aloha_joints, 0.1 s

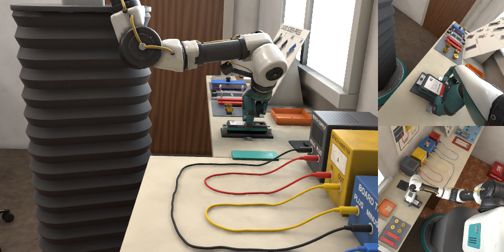R joints 9 12 87 48 -90 -70, 396 -202 806, -10 2 -99, 28 96 -1, 25, tips 17 19 107, 16 73 108, 6 45 63, -10 43 56, -22 42 51. Torso joints 456. Base. Camera -32 -1178 1144, 25 92 -31, 97 -25 2
[0.164, 0.204, 1.513, 0.838, -1.573, -1.227, 0.26, 0.017, 0.019, 0.107, 0.016, 0.073, 0.108, 0.006, 0.045, 0.063, -0.010, 0.043, 0.056, -0.022, 0.042, 0.051, 0.456, 0.000, 0.000, 0.000]

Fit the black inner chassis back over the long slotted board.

[0.161, 0.206, 1.522, 0.839, -1.576, -1.224, 0.11, 0.017, 0.028, 0.105, 0.018, 0.064, 0.105, 0.007, 0.044, 0.063, -0.010, 0.043, 0.056, -0.021, 0.042, 0.051, 0.457, 0.000, 0.000, 0.000]
